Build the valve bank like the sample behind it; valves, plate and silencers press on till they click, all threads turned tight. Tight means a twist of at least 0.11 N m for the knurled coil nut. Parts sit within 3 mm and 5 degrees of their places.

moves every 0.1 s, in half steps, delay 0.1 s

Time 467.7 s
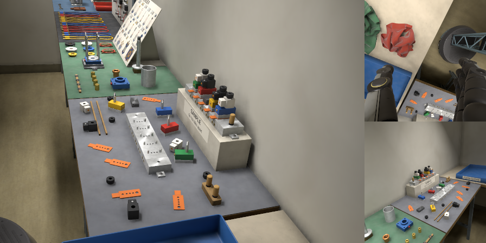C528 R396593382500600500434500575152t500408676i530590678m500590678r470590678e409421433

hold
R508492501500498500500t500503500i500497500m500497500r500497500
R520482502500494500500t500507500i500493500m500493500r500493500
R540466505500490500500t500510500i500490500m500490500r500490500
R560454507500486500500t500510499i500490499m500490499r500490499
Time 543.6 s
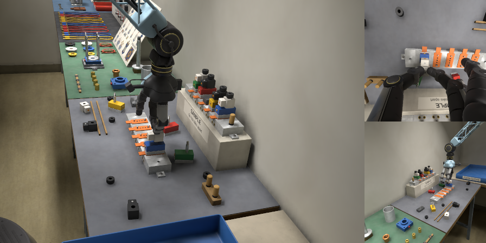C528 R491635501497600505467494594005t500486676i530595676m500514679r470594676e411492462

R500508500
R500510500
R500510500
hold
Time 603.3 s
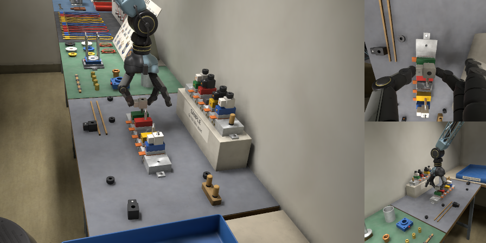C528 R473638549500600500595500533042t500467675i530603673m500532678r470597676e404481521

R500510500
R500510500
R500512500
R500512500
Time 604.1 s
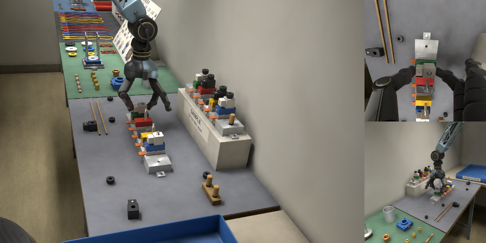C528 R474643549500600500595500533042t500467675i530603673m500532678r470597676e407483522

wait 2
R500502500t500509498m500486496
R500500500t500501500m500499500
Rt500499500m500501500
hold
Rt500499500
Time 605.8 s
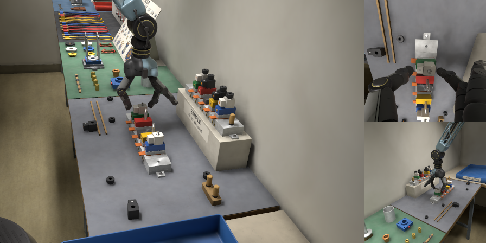C528 R473640549501600500595499531057t500459676i530618663m500539678r470622659e405481521

R447460489500556500500i500504496r500501499
R429478487500576500500
R417492484500590502500
R411504483500596502500r500503497
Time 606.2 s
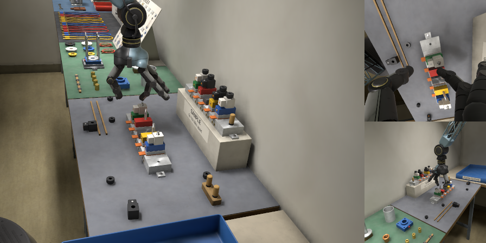C528 R463632547501600500600499494057t500459676i530624658m500539678r470623659e393473524

R409512483500598502500
R411520483500596502500
R419528484500588502500
R431532485500576502500
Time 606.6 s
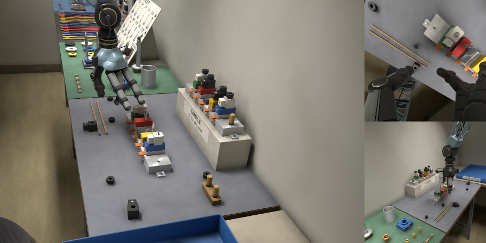C528 R445634543501600500573500431057t500459676i530625657m500539678r470622660e383468530

R445534489500560500500e494502515
R461534493500542500500r500504496
R476530495500526500500
R488522497500514502500
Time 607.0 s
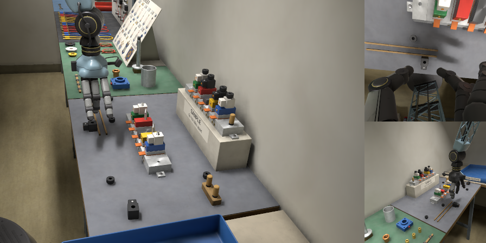C528 R433641541501600500535500406057t500459676i530625657m500539678r470622660e381469533

R494512499r500503497
hold
hold
hold
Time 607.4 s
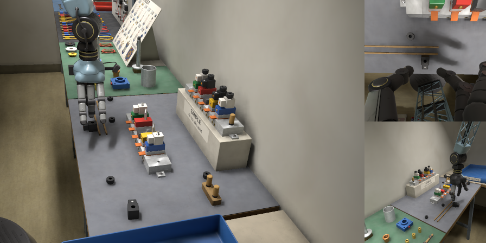C528 R431644540500600500529500404057t500459676i530625657m500539678r470621660e383470535

R500504500500498500500t500503500m500497500
R500508500t500507500m500493500
R500512500500498500500t500510500m500490500
R500512498500498500500t500511500m500489500
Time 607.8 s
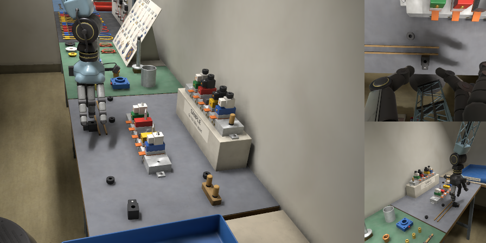C528 R431645540500600500530500405049t500462676i530625657m500535678r470621660e383471535

R498510498500498500500t500512500m500489500
R498510500500498500500t500501500m500498500
R498510500t500507498i500496503m500490497r500502499
R500512500500498498500t500502500i500501500m500498500r500504497
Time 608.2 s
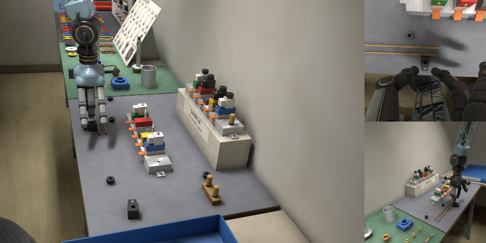C528 R431647540500600500531500405030t500472676i530624657m500525678r470621660e386472535

R500512498t500504501m500497501
R498512500500498500500t500503501
R500510500t500504499i500499501m500494498
R500510500t500511496i500493506m500483494r500498502
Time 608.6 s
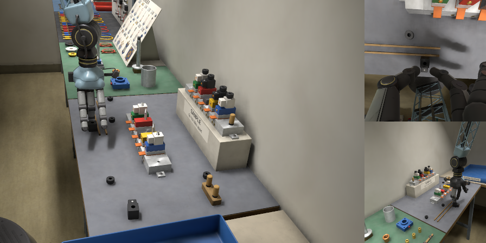C528 R431650540500600500533500406022t500476676i530625656m500521678r470623659e388473535

R500510500t500501500i500499500m500500501r500502498
R500512500i500502499
R500512500
R500512500r500503497
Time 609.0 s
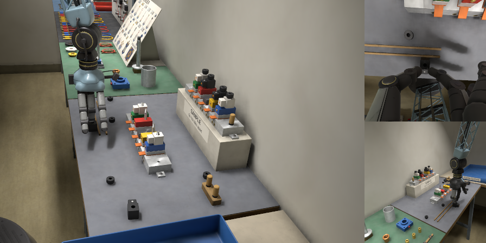C528 R431652540500600500533500405016t500479675i530624657m500518678r470622659e390475536

R500514500
R500514500
R500510500500498500500
Rr500504496
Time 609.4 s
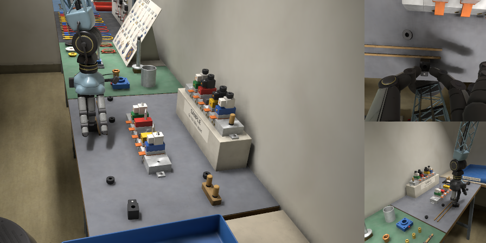C528 R431655540500600500533500406018t500478676i530625657m500520678r470622659e392477536

hold
hold
Rt500503500m500495499r500503498
Rt500504500m500494499
Rt500504500m500494500
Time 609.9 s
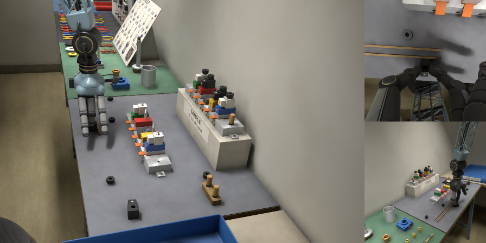C528 R431655540500600500533500406015t500479676i530625657m500518678r470623658e393477536

Rt500504500m500495500
Rt500505500m500495500
Rm500494499
Rt500504500m500494499
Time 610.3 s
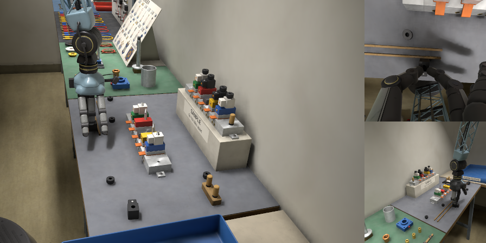C528 R431655540500600500533500406006t500484676i530625657m500513678r470625657e393477536

R500504500t500499500m500494500
Rt500505498i500498502m500492497r500498502
R500502500t500511495i500493506m500484492r500493506
Rt500516493i500493506m500478488r500493506
Ri500492506r500492506
R498502500i500492506m500478489r500492506
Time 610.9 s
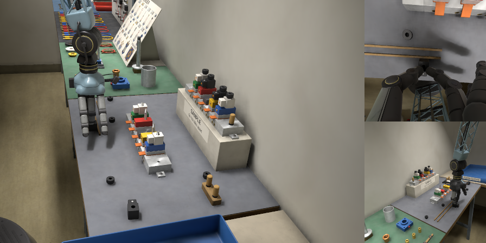C528 R431655540500600500533500406005t500483676i530619661m500511679r470619661e393477536

Ri500492506r500492506
Ri500492505r500492505
Ri500492505r500492505
Ri500492505r500492505
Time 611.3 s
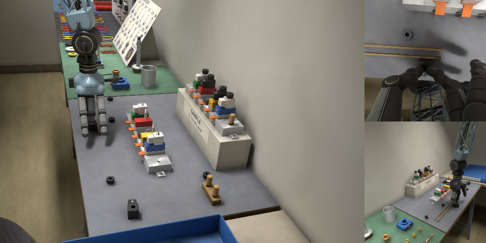C528 R431655540500600500533500406005t500483676i530610668m500511679r470610668e393477536

R500492500i500492505r500492505
R500480500i500493504r500493504
R510464499
R529448498
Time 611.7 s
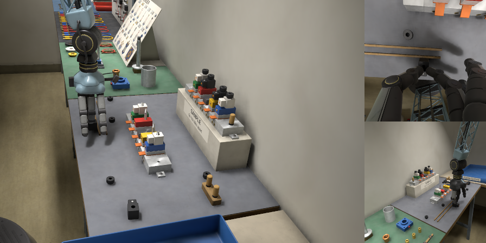C528 R431653540500600500533500406005t500483676i530600674m500511679r470600674e391475536

R553436495
R575430493
R590430493
R600432492
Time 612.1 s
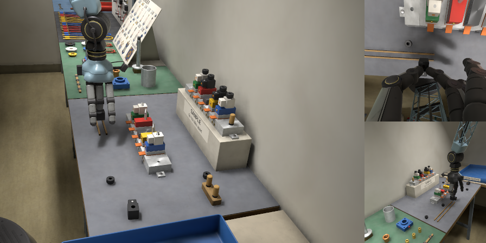C528 R441641539500600500533500406005t500483676i530598675m500511679r470598675e385471534

R606438491
R608444489
R602456491
R592470491500502498500
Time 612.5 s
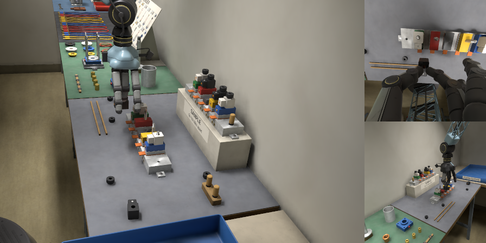C528 R462628538500600500533500406005t500483676i530598675m500511679r470598675e387472532

R571488495
R549506496
R525514497
hold
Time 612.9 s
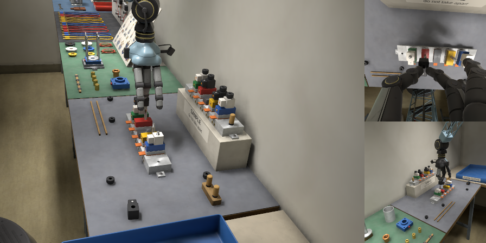C528 R478624536500600500533500405005t500483676i530598675m500511679r470598675e393476533

hold
hold
hold
hold
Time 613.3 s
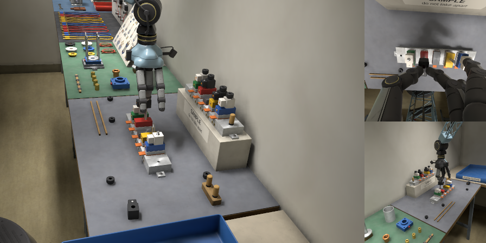C528 R479626536501600500533500405005t500483676i530598675m500511679r470598675e395477533

R500504500
R500508500
R500512500
R500510500
R500510500
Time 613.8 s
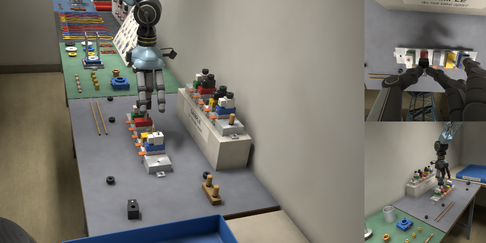C528 R479627536501600500533500405005t500483676i530598675m500511679r470598675e395478533

R500510500
R500512500
R500510500
R500510500
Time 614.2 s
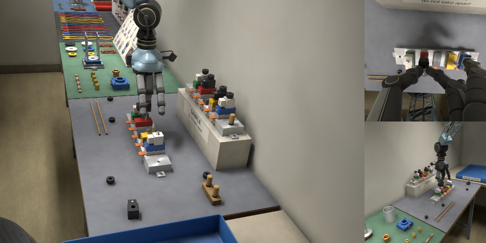C528 R479629536501600500533500405005t500483676i530598675m500511679r470598675e397479534

R500510500
R498512500
R500512500
R500512500
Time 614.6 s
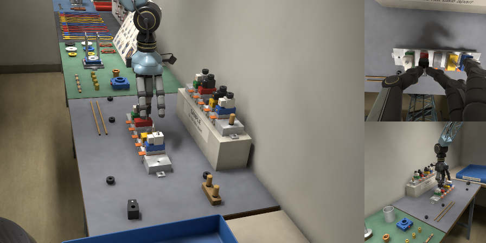C528 R479632536501600500533500405005t500483676i530598675m500511679r470598675e398480534

R500510500
R500510500
R500510500
R500510500
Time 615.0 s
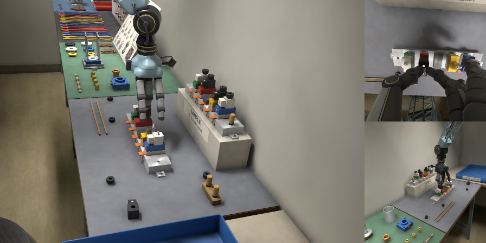C528 R479634536501600500533500405005t500483676i530598675m500511679r470598675e399481534

R500510500
R500512500
R500512500
R500512500
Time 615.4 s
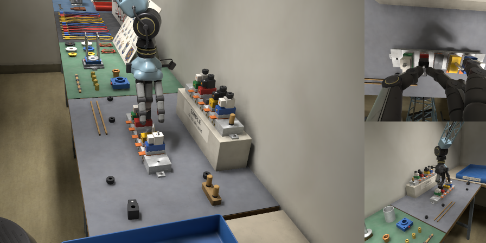C528 R479636536501600500533500405005t500483676i530598675m500511679r470598675e401482535

R500510500
hold
hold
R500502500t500515494i500499500m500478489r500499500
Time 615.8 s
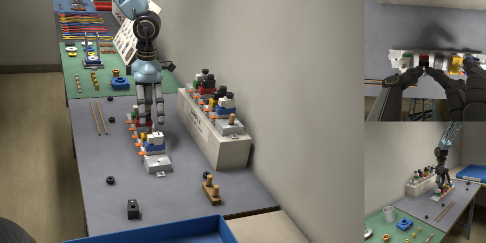C528 R479638536501600500533500405005t500484676i530598675m500512679r470598675e401483535

R500500500t500510495i500506497m500485492r500506497
Rt500502498i500516490m500497497r500516490
Rt500496500i500516490m500506499r500516490
Ri500516489m500507500r500516489
Rt500495501i500514489m500507501r500514489
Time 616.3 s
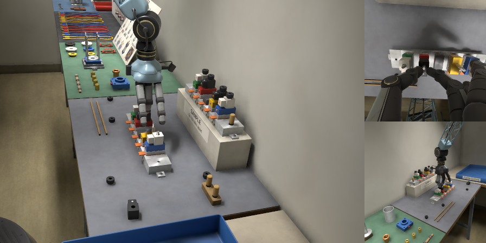C528 R479638536501600500533500405008t500482675i530613666m500514677r470613666e401483535

R500498500t500497501m500503501
R500486498500498502500t500495500m500504500
R499474490500492502500t500493500i500504496m500507500
R500470470500474500500t500491500m500510500
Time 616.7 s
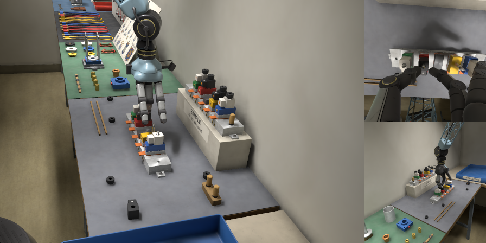C528 R479636536500600500534500406019t500477676i530621660m500520678r470624657e401482535

R500476450500456500500t500489500m500511500
R503484428500438500500t500488500i500503497m500511500
R503490414500426500500t500488500m500511500
R502496405500418500500t500490500m500510500
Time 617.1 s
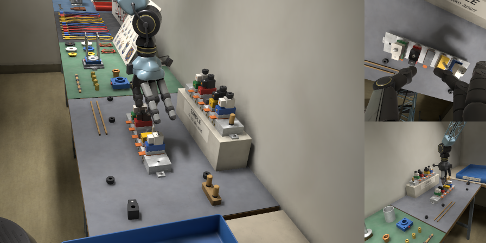C528 R479632524500600500564500423045t500465676i530621660m500533678r470625657e400479526

R502498403500418500500i500503497
R502500405500418502500
R502502405500418502500t500498500
R502504405500418500500i500503497e507502408
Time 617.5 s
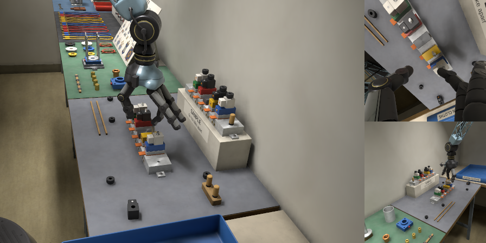C528 R479632505500600500596500473060t500458676i530619662m500541678r470625657e402477509

R502508403500416500500
R500508401500414500500i500503497
R502510404500414500500i500503497
R502510403500416500500i500503497
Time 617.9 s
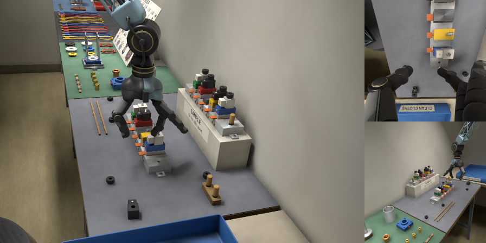C528 R480633485499600500594501533061t500457676i530618663m500541678r470625657e403478490

R502514402500416500500
R500518401500414500500
R500520401500414500500
R502520402500414500500i500506495
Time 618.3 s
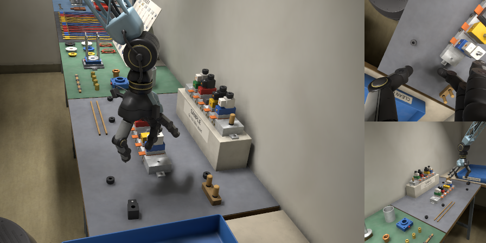C528 R480636465499600500558500582061t500457676i530616665m500541678r470625657e403481472

R502526402500414500500
R502530405500416500500
R500534419500428498500i500505496
R499536439500446498500i500505496
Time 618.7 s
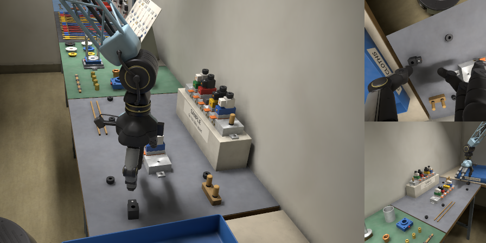C528 R481642445499600500501500600061t500457676i530618663m500541678r470625657e402488453

R499536462500466500500i500505496
R500528480498482500500i500504496
R501516492
R498504498500498498500i500503497
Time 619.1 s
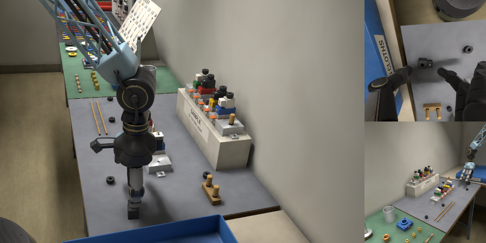C528 R481648438499600500478500598061t500457676i530622659m500541678r470625657e402495443

Ri500505496
R500500500500500500500
R502504502i500502498
R501516504500502500500
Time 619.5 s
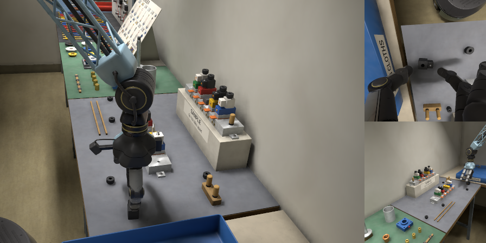C528 R481649438500600500478500597061t500457676i530625657m500541678r470625657e402495442

R500532504
R501544504500502500500
R501546504
R500536502
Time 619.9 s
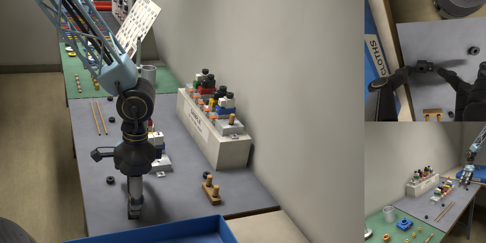C528 R481656439499600500479500598061t500457676i530625657m500541678r470625657e405498442

R498526500
hold
hold
hold
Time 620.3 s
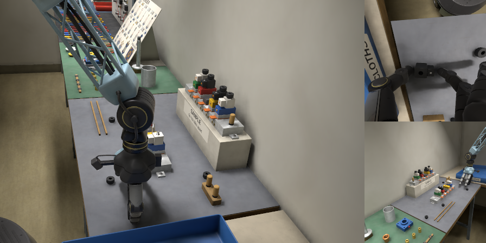C528 R481660439499600500479500598061t500457676i530625657m500541678r470625657e408502442

hold
R500500500t500503500m500498500
Rt500505500m500495500
Rt500505500
Rt500505500m500495500
Rt500505500m500495500
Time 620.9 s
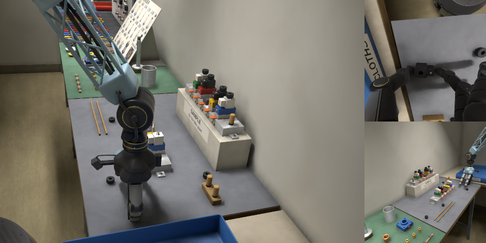C528 R481660439500600500479500598053t500461676i530625657m500537678r470625657e408501442

Rt500506500m500495500
Rt500506500m500495500
Rt500502499m500498499
Rt500507498i500496503m500487497r500496503
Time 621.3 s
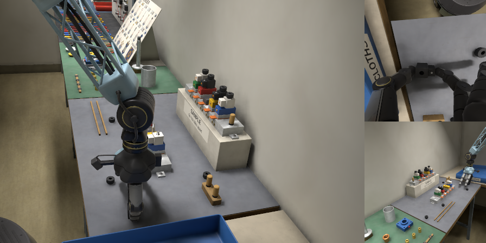C528 R481660439500600500479500598045t500466676i530625657m500534679r470625657e408501442

Rt500514496i500493506m500477493r500493506
Rt500517495i500493506m500473491r500492506
Rt500517495i500492506r500492506
Rt500519494i500492506m500473491r500492506
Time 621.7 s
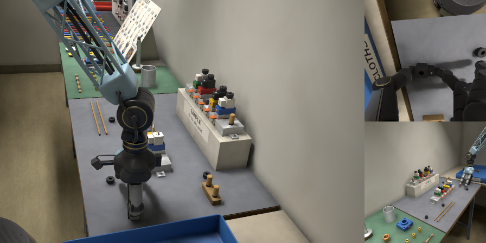C528 R481660439500600500479500598042t500466676i530618663m500531678r470617663e408501442

Ri500492506r500492505
Rt500518495i500492505r500492505
R500496500500502500500i500492505r500492505
R500484502500504500500i500492505r500492505
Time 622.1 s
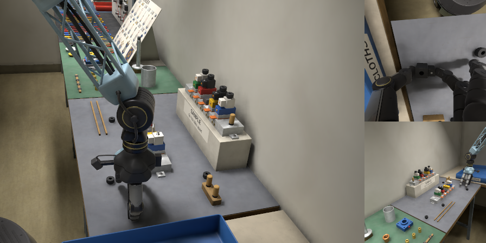C528 R481660439500600500479500598042t500467676i530608670m500532678r470607669e408501442

R499472506500512500500i500492504r500492504
R502466518500530500500r500492504
R502466531500552500500
R504468545500574500500i500495502r500496502
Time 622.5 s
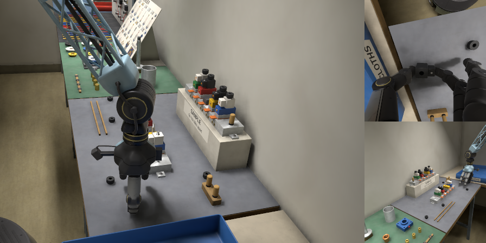C528 R481655441500600500494500600042t500467676i530599675m500532678r470598675e407498445

R504466551500588500500
R503466555500594500500
R503466557500596500500
R505468557500598500500
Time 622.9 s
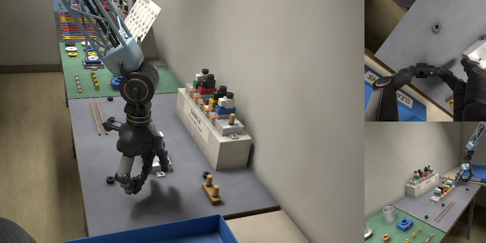C528 R482648451500600500554500584042t500467676i530595676m500532678r470595676e408491459

R505472557500598502500e505478575
R505472555500598502500
R503474555500598500500
R503472557500596500500
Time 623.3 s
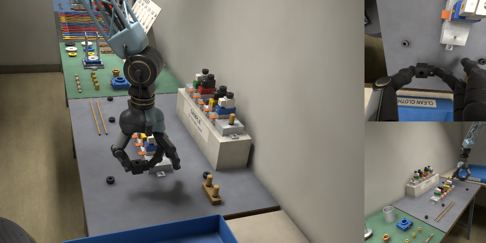C528 R483642463500600500596500528042t500467676i530594676m500532678r470595676e409486475

R503474555500594500500
R506476553500592500500
R503478553500592500500
R503478555500594500500
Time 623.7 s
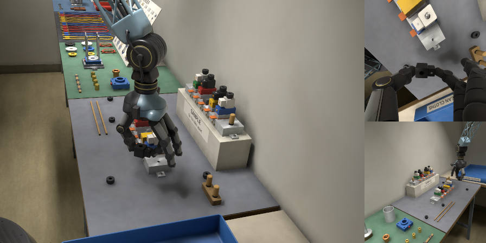C528 R484637474500600500592499461042t500467676i530594676m500532678r470595676e409483492

R503480555500594500500
R504480553500592500500
R504480553500590500500
R504482551500590500500
